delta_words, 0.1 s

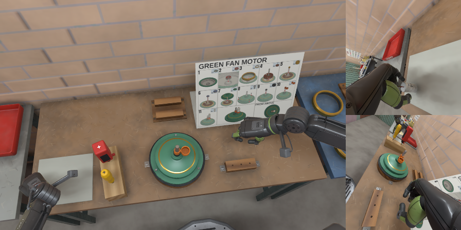R 262 883 345, 0 100 -1, -97 1 23, 7, tips 18 31 106, 18 63 108, 7 43 74, -9 40 66, -21 39 60. L -481 962 185, -21 96 -16, 71 4 -70, 23, tips 15 -20 124, 15 -73 125, 6 -43 74, -10 -41 65, -21 -39 59. Base. Camera 1799, 0 89 46, 100 0 0

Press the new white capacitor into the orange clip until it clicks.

R right 0 open 1t500500500i500501500m500500500r500500499l499500500 L right 0 close 6t500496501i500503501m500500500r500500500l500500500 B500500500
